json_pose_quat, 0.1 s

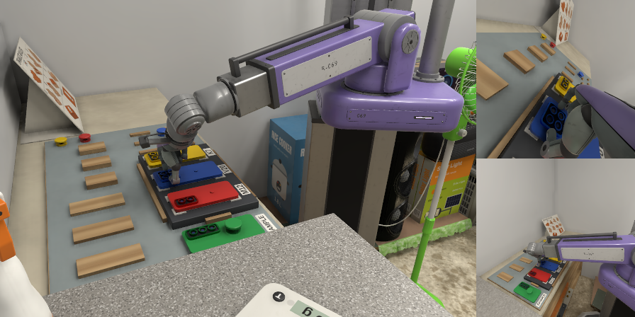R 263 -505 44, 0 0 -100, -86 -51 0, 20, tips 17 20 106, 17 77 105, 7 33 70, -8 29 65, -17 31 57. Base. Camera 1094 -257 526, -89 -8 -45, -9 100 0
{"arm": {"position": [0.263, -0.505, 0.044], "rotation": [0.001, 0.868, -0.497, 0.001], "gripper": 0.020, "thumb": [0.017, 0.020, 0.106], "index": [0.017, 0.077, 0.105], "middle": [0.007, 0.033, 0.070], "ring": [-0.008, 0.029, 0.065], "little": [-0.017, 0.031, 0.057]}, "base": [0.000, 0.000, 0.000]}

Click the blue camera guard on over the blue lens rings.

{"arm": {"position": [0.263, -0.505, 0.036], "rotation": [0.000, 0.868, -0.496, 0.001], "gripper": 0.005, "thumb": [0.019, 0.042, 0.098], "index": [0.021, 0.054, 0.095], "middle": [0.007, 0.033, 0.071], "ring": [-0.009, 0.029, 0.063]}}
